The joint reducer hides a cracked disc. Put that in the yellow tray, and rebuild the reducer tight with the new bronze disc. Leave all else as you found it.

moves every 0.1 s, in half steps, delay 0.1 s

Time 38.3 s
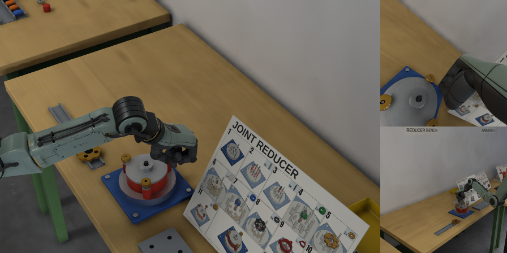C540 R486761522499600500585501552000t527552597i523556648m508552590r486548580e380720487

hold
hold
hold
R503504540
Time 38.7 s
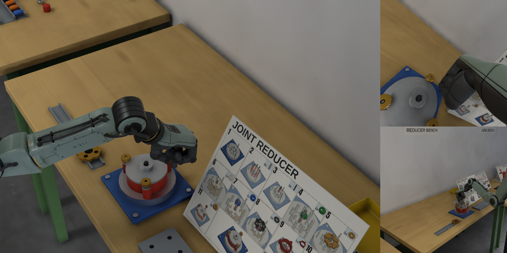C540 R486761522500600500585500552000t527552597i523558649m508552590r486548580e380720486

R503506574
R487502568
R465500541
R452500507
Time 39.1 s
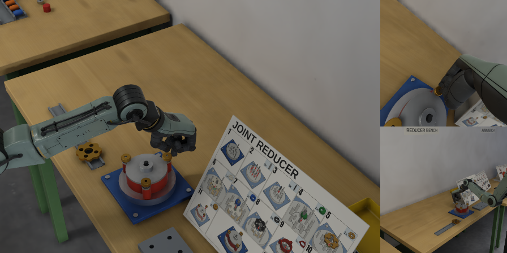C540 R485762534500600499585501552000t527553597i523559649m508552590r486548580e381720491

R452500477i500498499
R477500456
R505502442i500494498
R537502447i500492498
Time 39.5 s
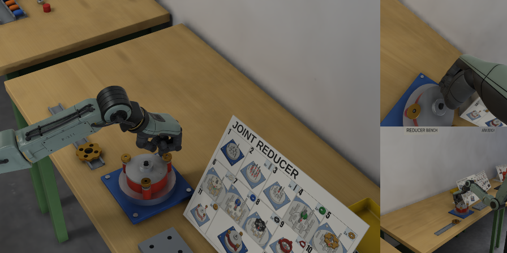C540 R477762533500600501585500553000t527553596i524560650m508552590r486548580e373723489

R561498463i499499500
R554498507i499502501
R529500544i499503501
R493500554i499502501
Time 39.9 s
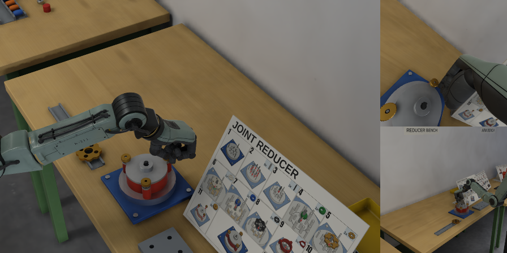C540 R486762528499600500585501552000t527552597i524555648m508552590r486548580e380720488

R463498542
R452496505
R456498475
R481502454i500499500
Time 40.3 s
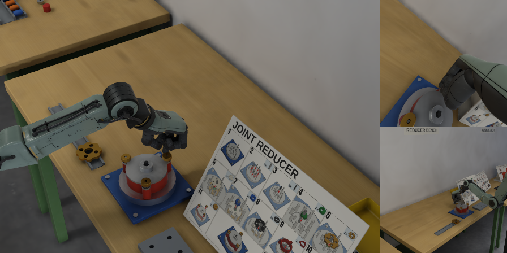C540 R479761535500600500585500552000t527553597i523560650m508552590r486548580e377722491

R505504442
R535504445i500493498
R559506451i500490497
R567504467
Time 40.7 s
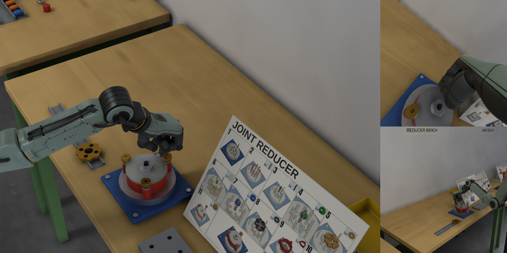C540 R478761534499600502583500555000t527553596i525560650m508552590r486548580e375723489

R560502483i498497499
R534496493i498502501
R508492494t501502499i499505502
R486492484i498508503
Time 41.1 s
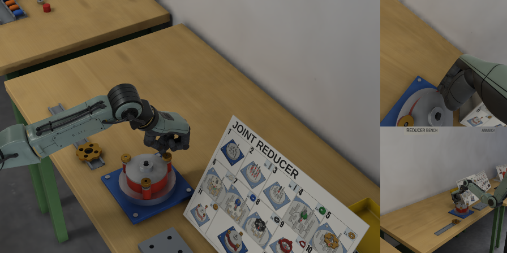C540 R481763536498600500585501553000t526550597i525545644m508552590r486548580e379721491

R474494472i498509503
R489496454t500502499i498506502
R509498442t500502499i498504501
R537498456i498506502
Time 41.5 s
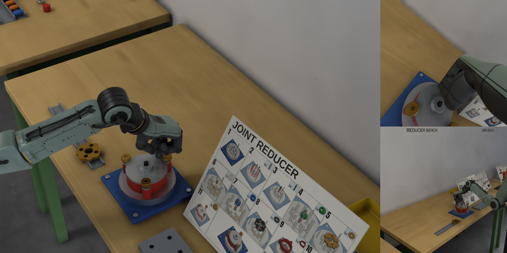C540 R477762530500600499585500552000t527551597i524554648m508552590r486548580e373723488

R552500489i498507502
R546500523i499505501
R523500544i500501500
R491498544
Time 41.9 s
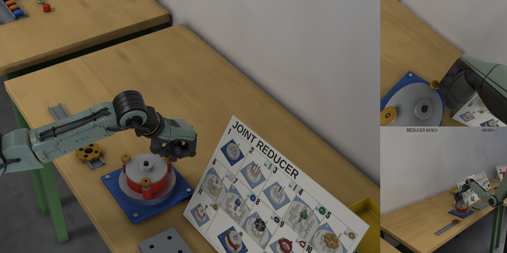C540 R487762530499600500585501552000t527552597i523557649m508552590r486548580e381720489

R466498532
R452498503i500502501
R454500477
R475502454i500498499
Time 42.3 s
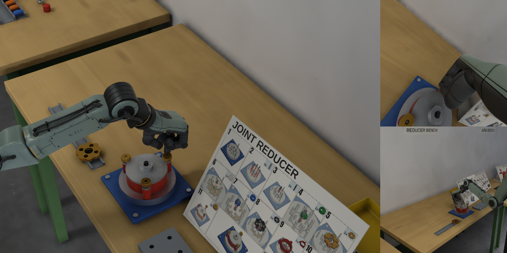C540 R480761535500600500585500552000t527553597i523561650m508552590r486548580e377722491

R503502442
R533504447i500490497
R555506451i499489497
R557504467i499490497
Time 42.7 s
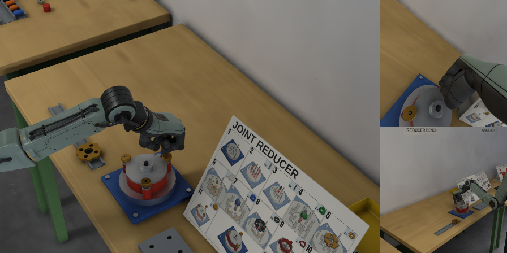C540 R479761534499600502584500555000t527553596i525563651m508552590r486548580e376722489

R550500481i499493497
R528498491496506496500i499498499
R500494494i499501500
R476492482i498504502
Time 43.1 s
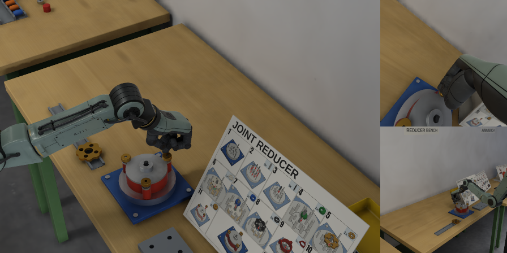C540 R483762536499600500585501552000t527552597i525548645m508552590r486548580e380720491

R464494467i498503501
R479498452i499499500
R503502438498498500500i499496499
R535504438i500494498
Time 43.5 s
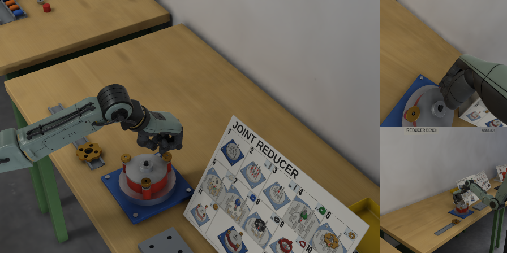C540 R477761534500600502585499553000t527553596i522563650m508552590r486548580e374723489

R559506445
R565504463i499494498
R558502479i499497499
R532498489494508496500i498503501
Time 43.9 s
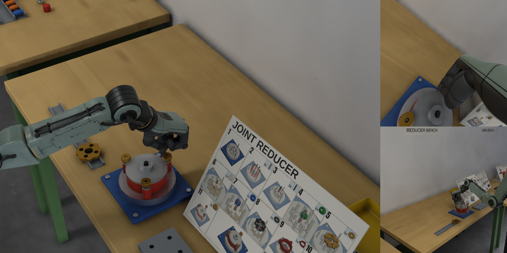C540 R481762536498600502584501555000t527552597i525546644m508552590r486548580e379721490

R504492492
R482492484i497510505
R470494470498498496500i497510504
R483498452i497509503
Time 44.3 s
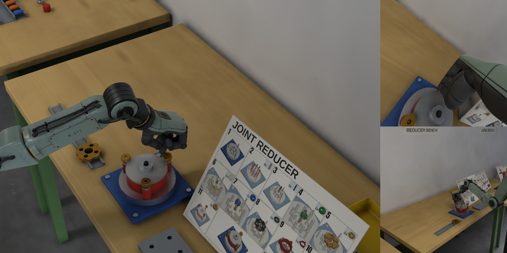C540 R479761535500600501586500551000t527552597i524553647m508552590r486548580e377722490

R507502440i497507502
R537500450498500500500i497507502
R550502479i496508502
R538502498
